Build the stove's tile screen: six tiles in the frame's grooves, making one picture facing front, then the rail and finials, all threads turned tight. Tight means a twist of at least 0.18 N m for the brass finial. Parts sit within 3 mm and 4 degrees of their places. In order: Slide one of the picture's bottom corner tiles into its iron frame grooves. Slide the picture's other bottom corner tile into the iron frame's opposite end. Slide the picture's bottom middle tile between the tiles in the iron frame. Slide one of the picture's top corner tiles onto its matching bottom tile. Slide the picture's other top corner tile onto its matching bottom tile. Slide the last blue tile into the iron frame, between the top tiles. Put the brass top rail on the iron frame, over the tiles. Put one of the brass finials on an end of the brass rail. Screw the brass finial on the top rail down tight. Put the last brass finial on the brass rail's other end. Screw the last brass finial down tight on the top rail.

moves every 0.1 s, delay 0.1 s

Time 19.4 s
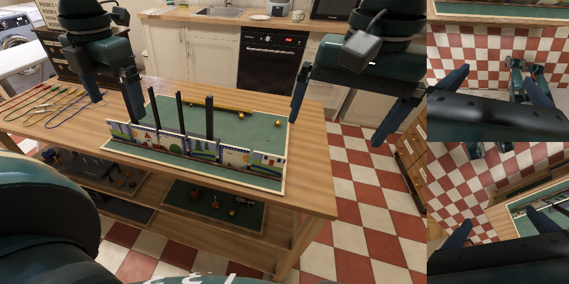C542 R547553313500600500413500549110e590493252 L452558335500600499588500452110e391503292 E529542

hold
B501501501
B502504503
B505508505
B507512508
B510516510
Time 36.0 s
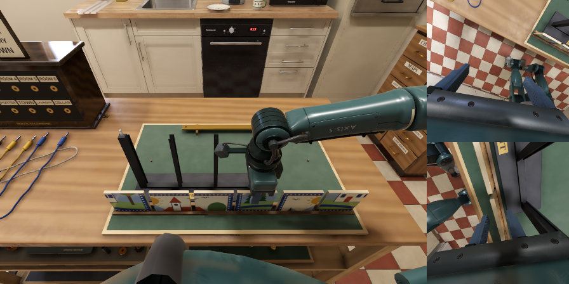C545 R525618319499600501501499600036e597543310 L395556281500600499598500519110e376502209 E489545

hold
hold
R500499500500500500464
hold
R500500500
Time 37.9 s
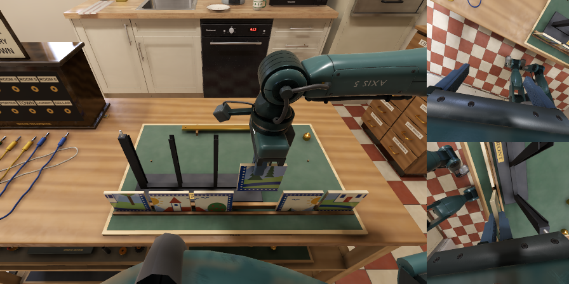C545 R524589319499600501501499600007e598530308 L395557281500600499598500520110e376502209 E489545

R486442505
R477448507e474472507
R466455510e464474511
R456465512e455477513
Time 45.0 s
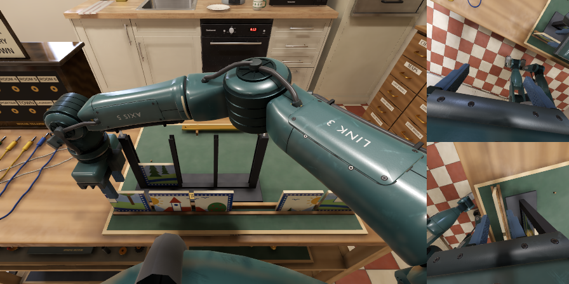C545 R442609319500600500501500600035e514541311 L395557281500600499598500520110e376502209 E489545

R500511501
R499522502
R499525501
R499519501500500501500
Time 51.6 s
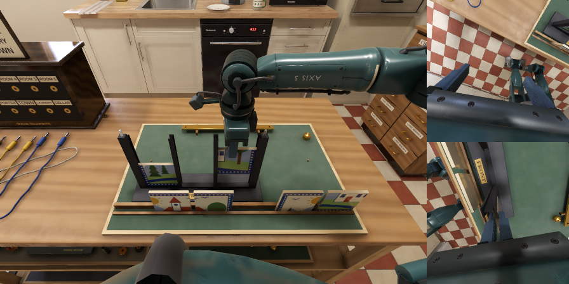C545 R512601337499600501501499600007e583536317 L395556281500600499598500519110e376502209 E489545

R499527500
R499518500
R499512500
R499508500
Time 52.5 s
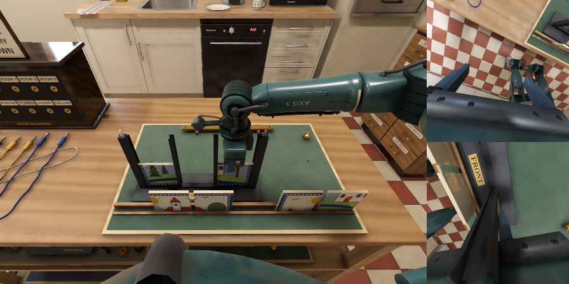C545 R512613337499600501501499600007e582543317 L395556281500600499598500520110e376502209 E489545

R500499500
R501496500
R501489500
R500480500
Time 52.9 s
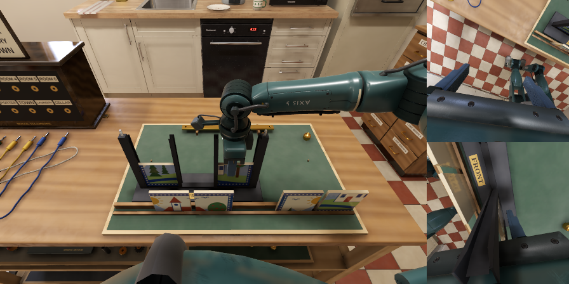C545 R512612336499600501501499600035e582543317 L395556281500600499598500519110e376502209 E489545

R500469498
R500462493
R501468478
R503479463e507487496
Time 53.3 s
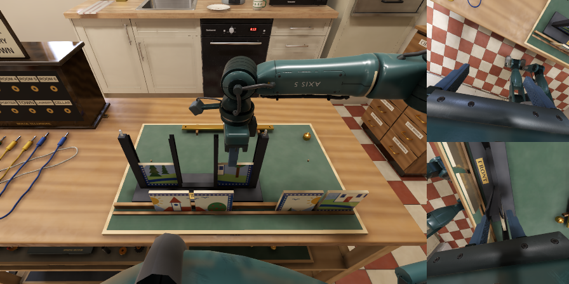C545 R511599334499600501501499600035e584538317 L395556281500600499598500520110e376502209 E489545

R512492456e517492492
R524501459e525498487
R540507474e539505478
R551509491e548506469
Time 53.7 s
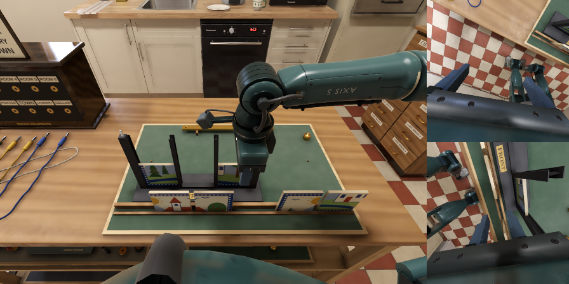C545 R518596317499600501501499600035e591535313 L395557281501600499598500520110e376502209 E489545

R557511500e548506462
R557510502
R556510502499500499500
R556510503
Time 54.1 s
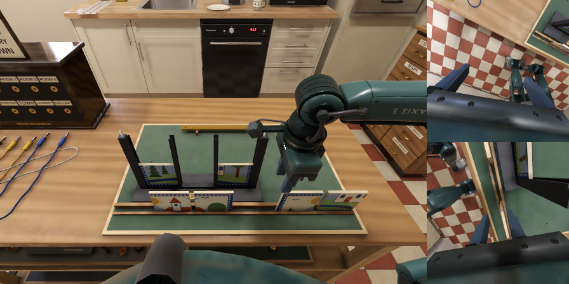C545 R542601316499600501501499600035e612537297 L395557281500600499598500520110e376502209 E489545

R556510503
R556510503
R555510503
R551510503
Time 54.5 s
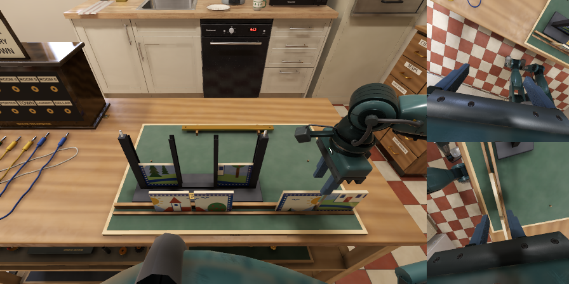C545 R566605317500600500501500600035e625540277 L395557281500600499598500520110e376502209 E489545

R539511502
R526511501
R512507501
R504502500
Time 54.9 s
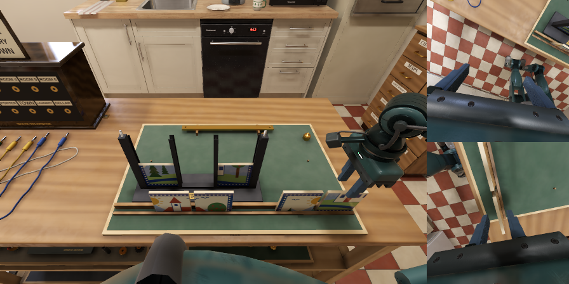C545 R581610318500600500501500600035e630541263 L395557281500600499598500520110e376502209 E489545

R500500500
hold
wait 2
R500511500
R500521501
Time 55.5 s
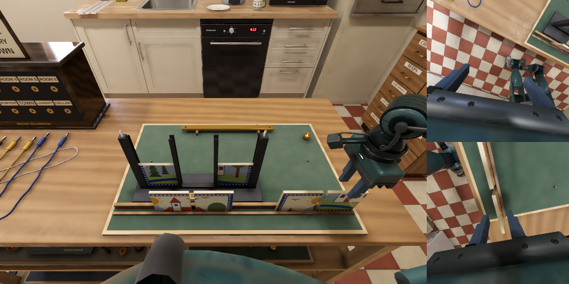C545 R581610318500600500501500600035e630541263 L395557281500600499598500520110e376502209 E489545

R501523501501499501500
R500518500
R500510500
R500503500
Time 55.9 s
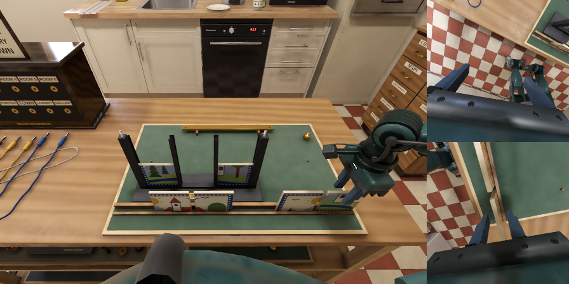C545 R582618318499600501500499600035e630542264 L395557281500600499598500520110e376502209 E489545

hold
hold
R500500500500500500465
hold
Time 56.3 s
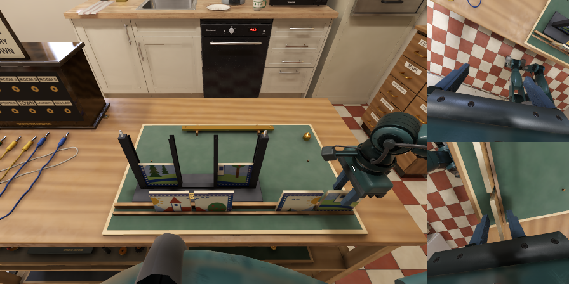C545 R582619318499600501500499600035e629542264 L395557281500600499598500520110e376502209 E489545

hold
hold
hold
hold
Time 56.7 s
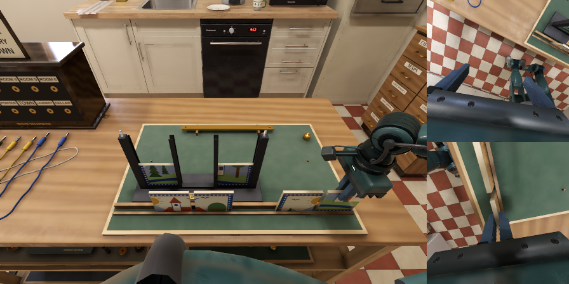C545 R582619318499600501500499600008e629542265 L395557281500600499598500520110e376502209 E489545

R500498500
R500488500
R500476500
R499463500
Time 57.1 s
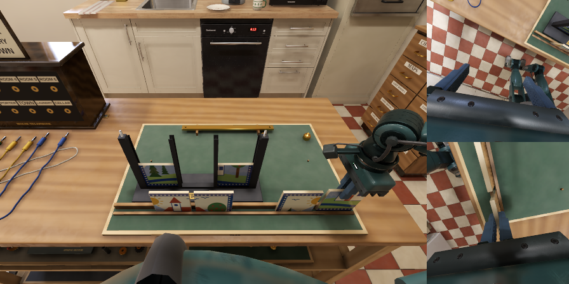C545 R582616318499600501500499600008e630541264 L395557281500600499598500520110e376502208 E489545

R499453501
R498447501
R496444501499500499500
R494443501
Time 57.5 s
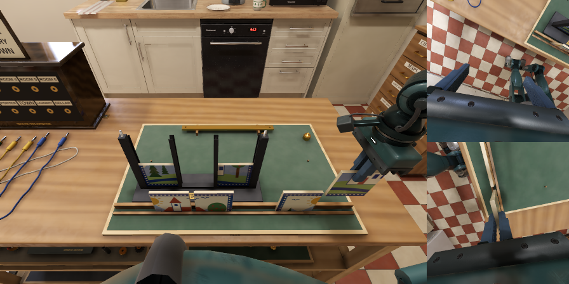C545 R581599318499600501500499600007e630540261 L395557281500600499598500520110e376502209 E489545

R493442502
R489443503
R482445504e490486527
R472451505e486480534
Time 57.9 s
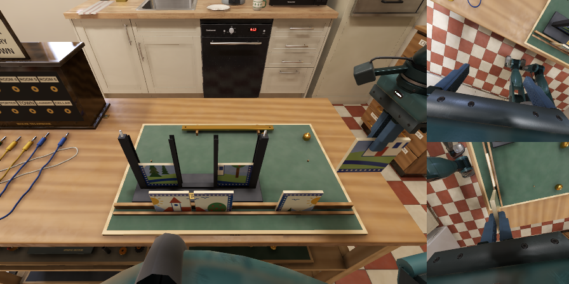C545 R577571319500600501500499600007e629538267 L395557281500600499598500520110e376502209 E489545

R464458507
R455470509
R449480510
R446490510
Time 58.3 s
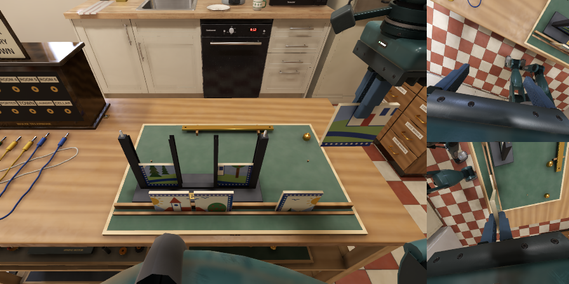C545 R560555322500600500500500600007e621529283 L395557281500600499598500520110e376502209 E489545

R446496510500501500500e465481536
R445499510e462482534
R445500510e459485532
R445500510e457488529
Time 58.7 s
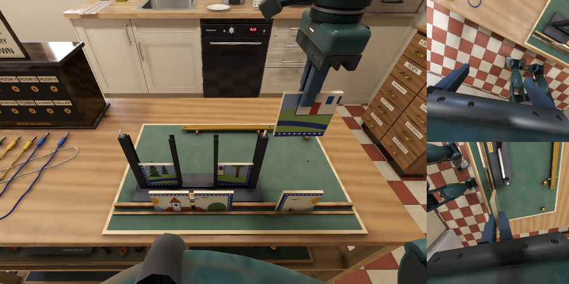C545 R540553326500600500501500600007e606521300 L395557281500600499598500520110e376502209 E489545

R445500510e454489526
R445500510e452490523
R445500510
R445500511
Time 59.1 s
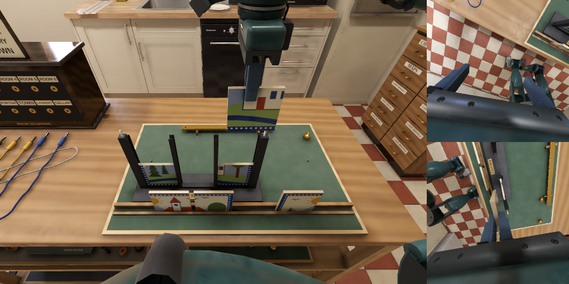C545 R513553331500600500501500600007e586516311 L395557281500600499598500520110e376502209 E489545

R446501511
R450504510
R456509508
R472514506
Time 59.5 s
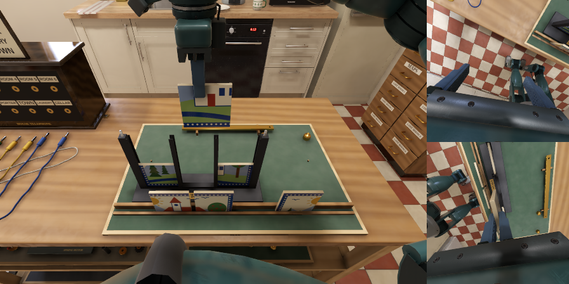C545 R491554335500600500501500600007e564514317 L395557281500600499598500520110e376502209 E489545

R489517503
R499511502
R501504501
hold
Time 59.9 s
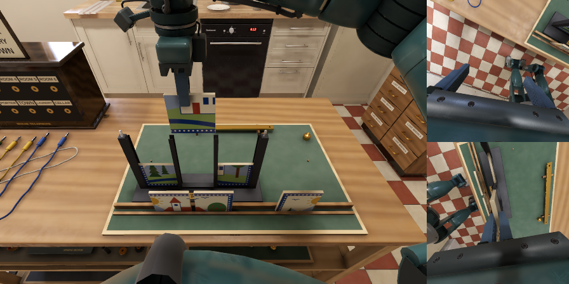C545 R486560337500600500501500600007e557517319 L395557281500600499598500520110e376502208 E489545

hold
R501501500
R500503500
R499505500
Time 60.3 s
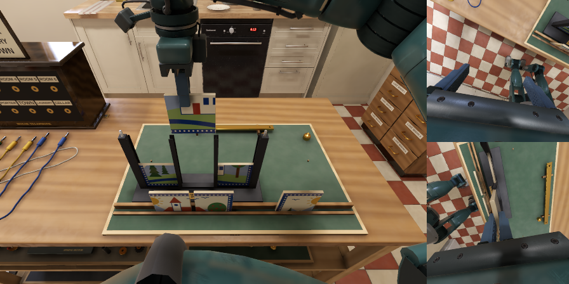C545 R486560337500600500501500600007e557517319 L395557281500600499598500520110e376502209 E489545

R499505500500499501500
R500505500
R501505500
R500506500
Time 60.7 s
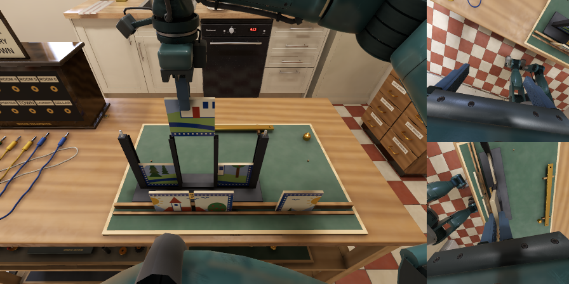C545 R486563337499600500500500600007e558518319 L395557281500600499598500520110e376502209 E489545

R500506500
R500505500
R500504500
R500503500
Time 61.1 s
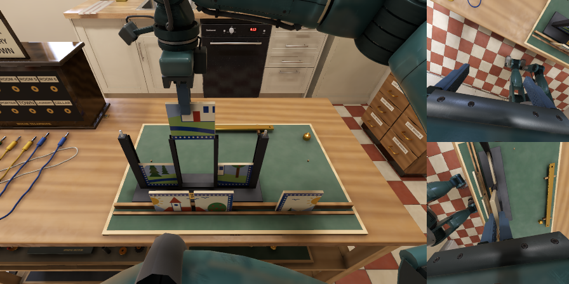C545 R486565337499600500500500600007e558519320 L395557281500600499598500520110e376502209 E489545

hold
hold
hold
R500509500
R500520500
